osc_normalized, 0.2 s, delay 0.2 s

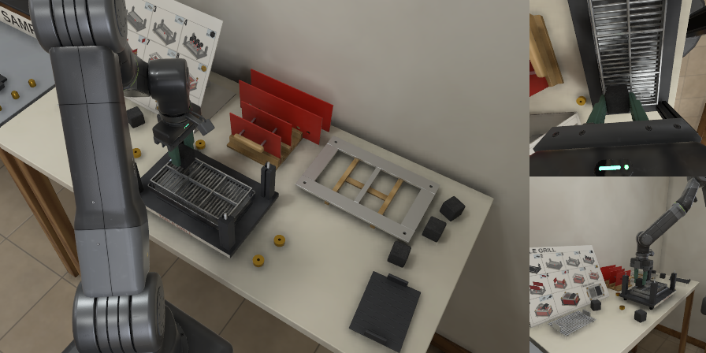R 457 224 100, 0 0 -100, -100 0 0, 37. Base. Camera -95 -343 984, 53 33 -78, 55 -84 2

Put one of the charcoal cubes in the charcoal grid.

[0.001, 0.002, -0.044, 0.000, 0.000, 0.000, 0.50, 0.000, 0.000, 0.000]
